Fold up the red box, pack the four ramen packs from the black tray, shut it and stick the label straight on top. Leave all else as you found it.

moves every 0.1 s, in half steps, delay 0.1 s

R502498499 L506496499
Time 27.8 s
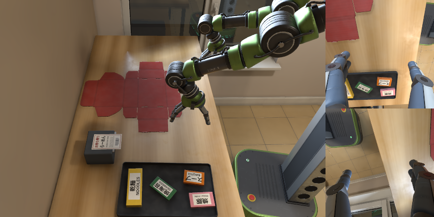C546 R577707537500600500401500514126t500425646i512574647m488574647e638619520 L537698427500600500599500486126t500575645i512426647m488426647e590592415

B502498501
B508492504
B517485508
B526477512
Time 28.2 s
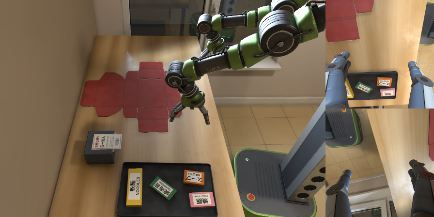C546 R576706537500600500401500514126t500425646i512574647m488574647e637619521 L537698427500600500599500486126t500575645i512426647m488426647e588591416

B533470515
L496500506 B539463518
B545459520
B549456522
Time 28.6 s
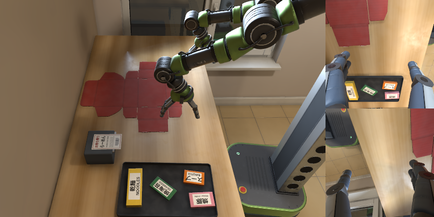C546 R558706547500600500400500509126t500425646i512574647m488574647e622619532 L525698436500600500600500491126t500575645i512426647m488426647e579591426

B551455523
B551454524
B551455523
B549456522
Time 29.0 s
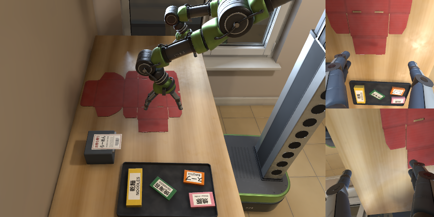C546 R534707560500600500400500502126t500425646i512574647m488574647e600619548 L508698447500600500600500498126t500575645i512426647m488426647e562591439

B545459520
B540464518
B533470515
B526476512
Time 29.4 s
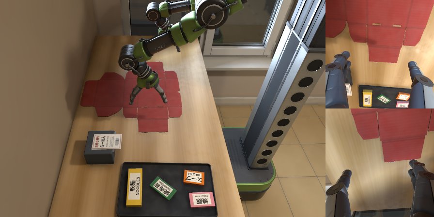C546 R514707569500600500400500497126t500425646i512574647m488574647e578619562 L493698454500600500600500503126t500575645i512426647m488426647e547591451

B518483509
B509492505
hold
hold
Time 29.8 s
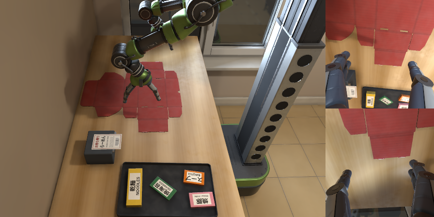C546 R504707573500600500400500494126t500425646i512574647m488574647e568620568 L486698458500600500600500506126t500575645i512426647m488426647e540591456

hold
hold
hold
hold
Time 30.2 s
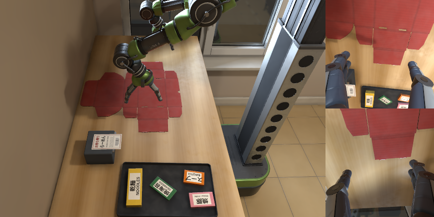C546 R505706572500600500400500494126t500425646i512574647m488574647e568619567 L488698457500600500600500506126t500575645i512426647m488426647e540591456

hold
hold
hold
hold
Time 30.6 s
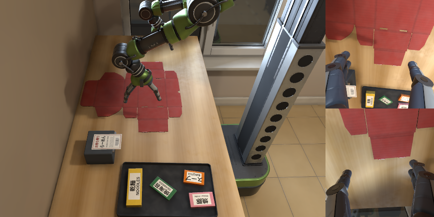C546 R504707572500600500400500494126t500425646i512574647m488574647e568619568 L487698457500600500600500506126t500575645i512426647m488426647e540591456

hold
hold
R498496499500512506500t500505500i500495500m500495500 L505498497499488504500t500495500i500505500m500505500e538548495
R497492495501524512500t500512500i500488500m500488500 L506498492500474506500t500488500i500512500m500512500
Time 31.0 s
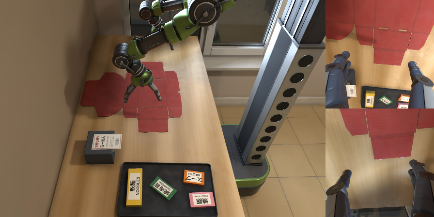C546 R504706572500600500400500495126t500425646i512573647m488573647e568619568 L487698457500600500600500506126t500575645i512426647m488426647e540591456

R496490493502534516500i500489500m500489500 L512500489498464509500t500488500i500512500m500512500
R498488492502538518500t500511499i500490499m500490499 L514498488499460511500t500489500i500511500m500511500
R496482491499548515500t500511499i500490499m500490499 L515500486499450511500t500489500i500511500m500511500
R495476489497560511500t500511500i500489500m500489500 L516502482501436512500t500489500i500511500m500511500
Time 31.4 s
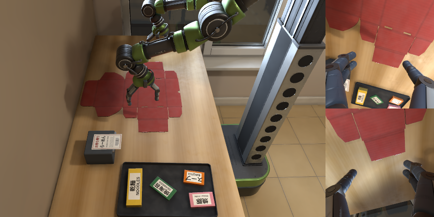C546 R503705571491600502401491514102t500439646i512559647m488559647e573621568 L488698455495600498596505527103t500561646i512441647m488441647e551603454

R498466484494572510500t500512500i500488500m500488500 L522496482502424510500t500489500i500511500m500511500
R505460480492576508500t500513500i500487500m500487500 L531490484506420507500t500489500i500511500m500511500
R515452476489578505500t500512500i500488500m500488500 L545476491511418503500t500489500i500511500m500511500
R522446472486578501500t500512500i500488500m500488500 L558466494515418501500t500489500i500511500m500511500
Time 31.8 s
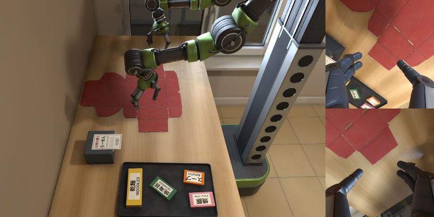C546 R502699568486599503417487554073t500455645i512545646m488545646e579624568 L491697452491600496575509565076t500547646i512454647m488454647e564613451

R531440468483578496500t500512500i500488500m500488500 L575452502518420498500t500489500i500512500m500512500
R538434462478576493500t500512500i500488500m500488500 L587440509521422493500t500488500i500512500m500512500
R547426455472574486500t500512500i500488500m500488500 L597426519526426489500t500488500i500512500m500512500
R553420450469572483500t500503500i500498500m500498500 L606414529532430486500t500497499i500502499m500502499
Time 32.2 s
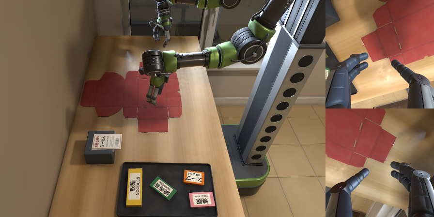C546 R508689562489599499450496586045t500469646i512531647m488531647e589627568 L504689453493600503536499593048t500533646i512468647m488468647e584623450

R560410444465566476500t500511497i500491498m500491498 L612404536533438484500t500489497i500509498m500509498
R568404440462560472500t500503500i500496500m500496500 L611402538533448484500t500495500i500505500m500505500
R552424454470542479500t500510497i500492498m500492498 L582426531524464488500
R531458476483524488500t500499501i500500501m500500501 L546460518t500497500i500503500m500503500
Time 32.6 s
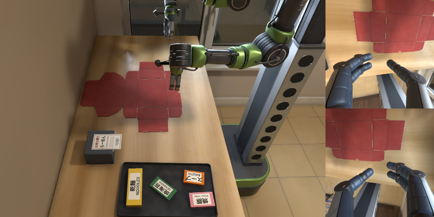C546 R518673552499598480488519597029t500477644i512523646m488523646e600628567 L523673460497598521500479598032t500524645i512476646m488476646e605628453

Rt500504499i500497499m500497499 L514486507505494497500t500485495i500512497m500512497
Rt500496502i500501501m500501501 L500498500t500501500i500501500m500501500
Ri500501501m500501501 Lt500504501
R502500500
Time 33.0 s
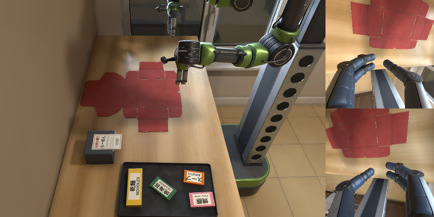C546 R520670550501597476495524597026t500478645i512522646m488522646e604629567 L526670461498597524494476597021t500519644i512481646m488481646e611629454

R504502499 L504502499t500503501
R506512499e498516500 L506512500e498516500
R504526501e498530500 L504526501e498530499
R502542501e498546500 L502542500e496546499
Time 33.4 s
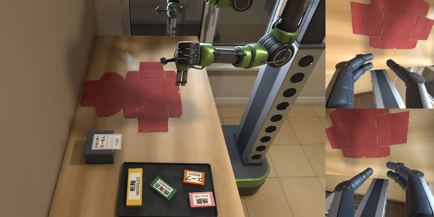C546 R520671550501597476495524597030t500476646i512523647m488523647e604629567 L526671461498597524494476597029t500524645i512478646m488478646e611629454

R500552500e498550500 L500552500e496550499
R500564500e498552500 L500564500e498552500
R502560500e498552500 L500560500e500552500
R502558500e500552500 L502558500e500552500
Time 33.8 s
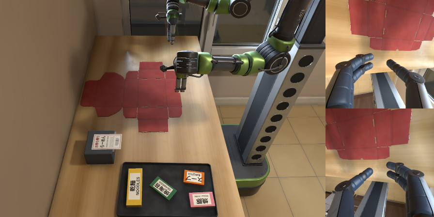C546 R520681550501597476495524597030t500476646i512523647m488523647e604637567 L526681461499597524494476597029t500524645i512478646m488478646e611637454

R502548500e498552500 L504550499e498552500
R502550500e498552500 L504550501e498552500
R502550501e498552500 L502550501e498552500
R502552501e498552500 L500552502e498552499
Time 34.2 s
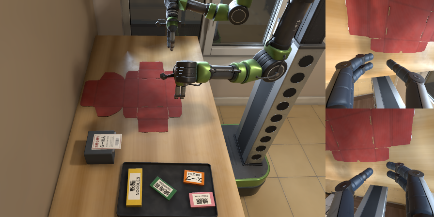C546 R520690550501597476495524597030t500476646i512523647m488523647e604646567 L526690461498597524494476597029t500524645i512478646m488478646e611646454

R502552501e498552500 L500552500e498552499
R502552500e498552500 L502552500e498552499
R502550500e498552500 L502550500e498552500
R502548500e498552500 L504548499e498552500
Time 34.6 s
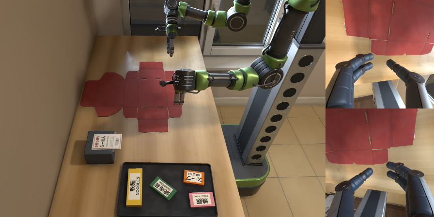C546 R520700550501597476495524597030t500476646i512523647m488523647e604655567 L526699461498597524495476597029t500524645i512478646m488478646e611656454

R502548500e498552500 L502548500e498552500
R502548500e498552500 L502548500e498552500
R502550500e498552500 L502550500e498552499
R502550500e498552500 L502550500e498552500
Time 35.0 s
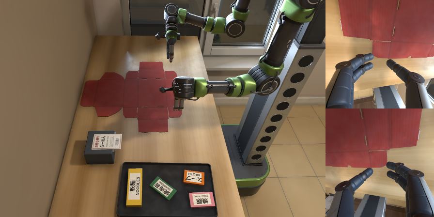C546 R520707550501597476495524597030t500476646i512523647m488523647e604665567 L526707461498597524494476597029t500524645i512478646m488478646e611665454

R502546500e498552500 L502544500e498552499
R502534500e496548501 L502534501e498548499
R502520500e496532501 L502520501e498532499
hold
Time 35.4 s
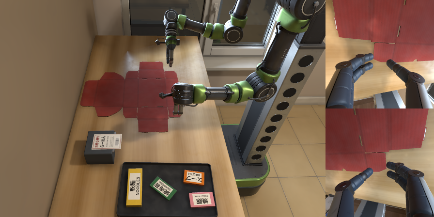C546 R520716550501597476495524597030t500476646i512523647m488523647e604674567 L526716461499597524494476597029t500524645i512478646m488478646e611674454

hold
R502500501 L502500500
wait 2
R502504500 L500504500
R500528500 L496530501
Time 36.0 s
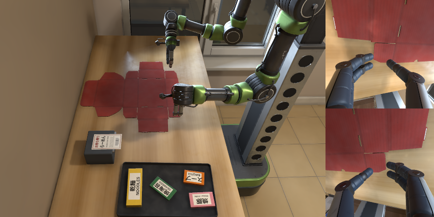C546 R520717550501597476495524597030t500476646i512523647m488523647e604675567 L526716461498597524494476597029t500524645i512478646m488478646e611675454

R500554500 L494556501
R500560500 L496562501
R502546500 L498548500498500500500
R502524500500500500500 L500526500
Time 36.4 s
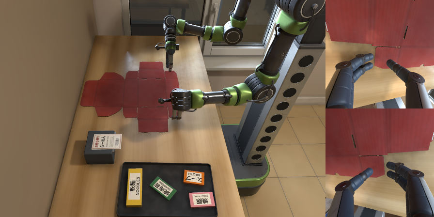C546 R520725550501597476495524597030t500476646i512523647m488523647e604675567 L525724461499597525494475597029t500524645i512478646m488478646e610675454

hold
R502504500 L502502501500500500500
hold
Li500499500m500499500
R503502495 L503502503m500498501
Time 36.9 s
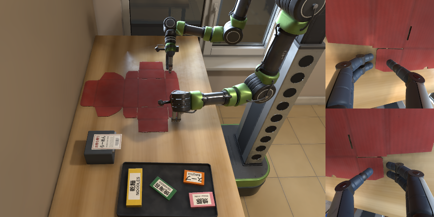C546 R520726550501597476495524597029t500476646i512522646m488522646e603675567 L525726461499597524495476597029t500524645i512478646m488478646e610675454

R504500483 L502500516i500498501
R503498470 L501496529
R503498472 L501496529
R502496483i500501500m500501500
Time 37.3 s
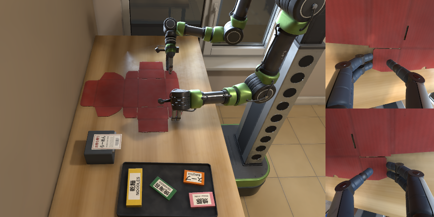C546 R520726547501597476495524597030t500476646i512523647m488523647e604675566 L525726464499597523494477597031t500524645i512476647m488476647e610675454

R502494493 L502494508i500501500
R503490495 L503490505i500503499m500503499
R501484496i500497500m500497500 L503484505i500504499m500504499
R503478495 L503478505m500505499
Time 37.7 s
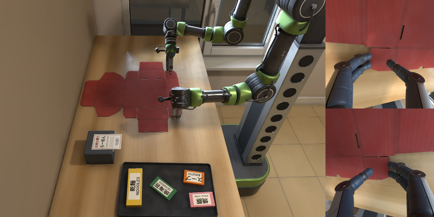C546 R520725546501597476495524597033t500476646i512526647m488526647e604675566 L525725465499597523494477597033t500524645i512473647m488473647e611675454

R502472493496500501500i500495499m500495499 L502474508504500501500i500505499
R502470491492500500500i500494499 L502470510508500500500i500506499m500506499
R501466487487500499500i500493498m500493498 L501468514513500501500m500507498
R502466483483500498500i500492498m500492498 L500466518516500500500i500508498m500508498
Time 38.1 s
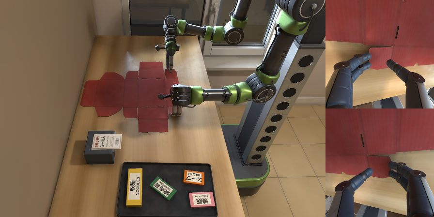C546 R520721545501597475495525597034t500476646i512527648m488527648e604675566 L525721466499597525494475597034t500524645i512473648m488473648e611675454

R503464479479500499500i500490498m500491498 L499466523521500501500i500509498m500510498
R503466472477500499500m500489498 L500466527523500501500i500511497
R504468466475498500500i500487497m500488497 L500468533525500502500i500513497m500513497
R504474460475498498500i500486497m500487497 L500474541525502502500i500514497m500514497
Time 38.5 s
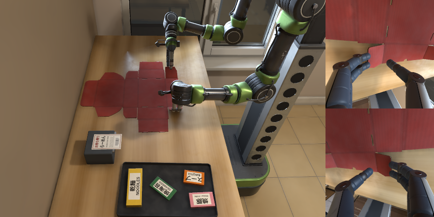C546 R521714542502594465495535593035t500476646i512529647m488529647e604675566 L525714469498594535494465594035t500524645i512472647m488471647e610675454

R504482451477498498500m500487497 L499482548523502501500i500513497m500514497
R503490446483500498500i500491499m500491499 L499490554518502500500i500509499m500509499
R504494443489500499500i500498501m500498501 L497494556i500502501m500502501
R504494443i500503502m500503502 L500494558i500497502m500497502
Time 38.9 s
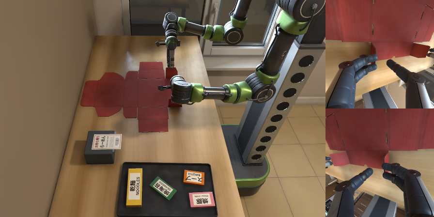C546 R521710535503589455495545589019t500476646i512512643m488512643e604675566 L524710477498589545495455589019t500524645i512488643m488488643e610675454

R506500443i500506503m500506503 L500500558i500494503m500494503
R505508445496500501500i500508503m500508503 L502510557i500492503m500493503
R504522451494500500500i500508502m500508502 L500524549506498500500i500492502m500492502
R504536458492500500500i500508502m500508502 L500536541508498500500i500491502m500492502
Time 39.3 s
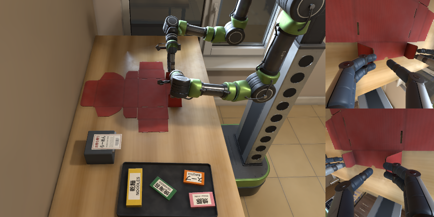C546 R521710525503588453495547588023t500476646i512516645m488516645e605675566 L523710487498589546495454589023t500524645i512484645m488484645e611675455

R504546466i500509502m500509502 L500546533i500491502m500491502
R503548470m500506501 L501548529504500501500i500495501m500492502
R503544481498500500500i500505501m500501500 L501546520i500499500
R503542489 L503542512
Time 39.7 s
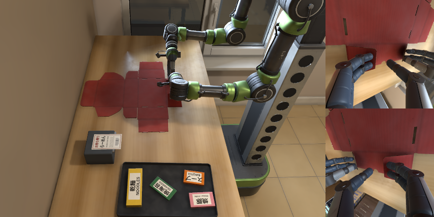C546 R522718519503587450495550587031t500476646i512524647m488524647e605675565 L523718493498587549495451587031t500524645i512476647m488476647e612675455

R503536497 L503534503m500498500
R502526500i500502500 L502526501i500501500
R502514500i500501500 L502514500
R502504500 L502504501m500498501
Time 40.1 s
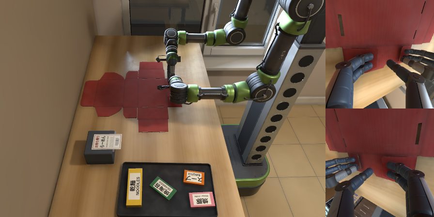C546 R522723518503587450495550586030t500476646i512523646m488523647e605675565 L523723494497587550495450587030t500524645i512477647m488477646e611675455

R501478498 L500478502m500497501
R498446500 L498448500
R485414508500500500500 L487414491500500500500i500499500
R468402514504500501500 L471402482496500501500
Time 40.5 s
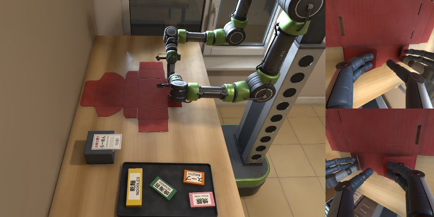C546 R521718518503587450495550587031t500476646i512525647m488523647e605676565 L523718493497587549495450587031t500524645i512477647m488475647e612676455

R435426522508500500500i500499500 L437426472492500500500m500501500
R404460528513500501500i500498500 L407460465487500499500m500502500
R383490533515500501500 L388490456485500498500
R380502538515500501500 L382502449485500499500
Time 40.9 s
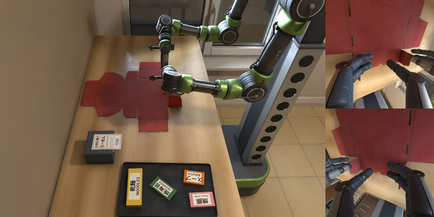C546 R510707522503589455495545589030t500476646i512524647m488523647e596675565 L512707488498589545495455589031t500524645i512477647m488476647e602675454

R386510549515500501500 L390510439484500500500
R396516561517500502500 L400516430484500500500
R400522570517500502500 L408522422484500500500
R403526574517500502500 L412524419484500500500
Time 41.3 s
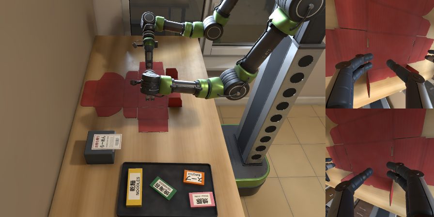C546 R489709531503593463495537593030t500476646i512523647m488523647e576669566 L492709477499593537494463593030t500524645i512477647m488477647e582669452

R403528574517502502500 L411528417482500500500
R406534571517500502500 L412534421482500500500
R423556556515500502500 L429556437486500501500
R446576538511500501500 L448576457490500500500
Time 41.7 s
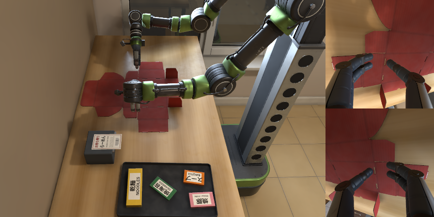C546 R474714542502596471495529595030t500476646i512523647m488523647e558660569 L478714464499596528495472596030t500524645i512477647m488477647e565660447

R474564519 L476564477494500501500
L491534490
R500508502 L501508498
hold
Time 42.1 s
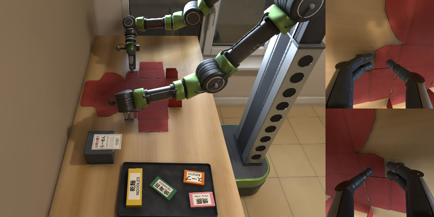C546 R466725547502597475494525597030t500476646i512523647m488523647e548653571 L471725458499597524495476597030t500524645i512477647m488477647e556653444

hold
R502498500
hold
hold
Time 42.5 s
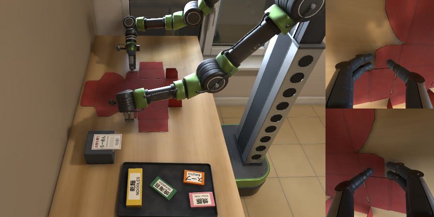C546 R467725547502597475494525597030t500476646i512523647m488523647e548653571 L471725458499597524495476597030t500524645i512477647m488477647e556653444

R504496499 L504496501
R506494500
hold
hold
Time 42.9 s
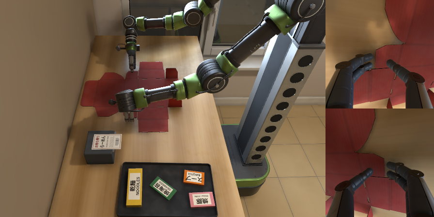C546 R467724547502597475494525597030t500476646i512523647m488523647e549653571 L472725459499597524495476597030t500524645i512477647m488477647e556653444

hold
hold
R501506498502500501500 L503504503
R500514494 L504510507
R501512481 L502508518
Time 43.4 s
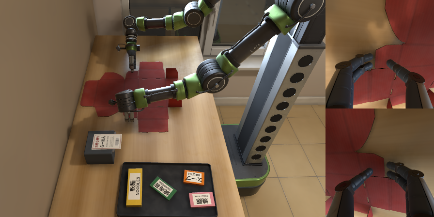C546 R467725547501597476494524597030t500476646i512523647m488523647e549653571 L472725459499597524495476597030t500524645i512477647m488477647e556653444

R503504472 L500502527
R504498476 L502498524
L503496514
R502496493i500498499 L504494507
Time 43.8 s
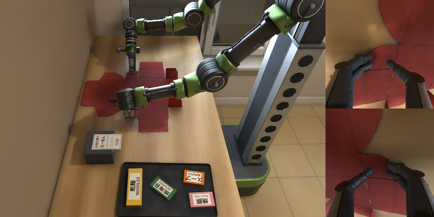C546 R467726544501597477494523597032t500476646i512525647m488525647e549653569 L471726462499597524495476597032t500524645i512475647m488475647e556653445

R503490495i500497499m500497499 L503490503i500503499m500503499
R503484495i500496499 L501484504i500504499m500504499
R505478495498500500500m500495499 L501478506i500505499m500505499
R504472493496500501500i500495499 L502472508504500501500i500506499m500506499
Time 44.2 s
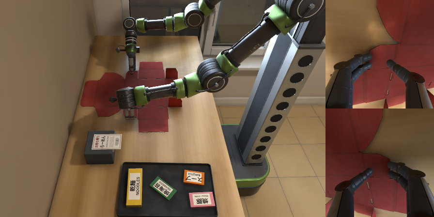C546 R467724543501597477494523597033t500476646i512526647m488526647e550654569 L471724463499597524494476597033t500524645i512474647m488474647e557654446

R505468488492500500500i500494499m500494499 L503468512509500502500
R502466485487500499500i500493498m500493498 L502466516513500501500i500507498m500507498
R503466481483500498500i500492498m500492498 L503466520517500502500i500508498m500508498
R502466477479500499500m500491498 L502466524521500501500i500509498m500510498
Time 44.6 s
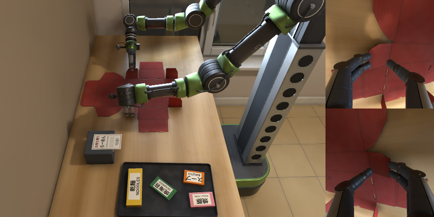C546 R467719542501596473495527596034t500476646i512528648m488528647e551655569 L471719464498596527494473596034t500524645i512473647m488472647e558655446

R503466472477500499500i500489497m500489497 L503466528523500501500i500511498
R504468466475500500500i500488497m500488497 L502470534525500500500i500512497m500512497
R504474458475498498500i500488497m500488497 L502474541525500500500i500512497m500513497
R504482451477498498500i500489498m500489498 L501484547523502501500i500511498
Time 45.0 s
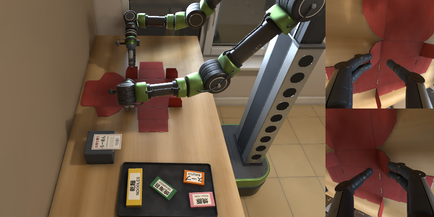C546 R467712538501593462495538593030t500476646i512523646m488523645e551655570 L471712468497592538494462592030t500524645i512477646m488477646e558655445

R505490445483498498500m500494500 L501490553518502500500i500505500
R504492443i500500501m500500502 L499492556i500500501m500500501
R506494443i500504503m500505503 L500494558i500496502m500496502
R506500443496500501500i500507503m500507503 L502500557i500493503m500494503
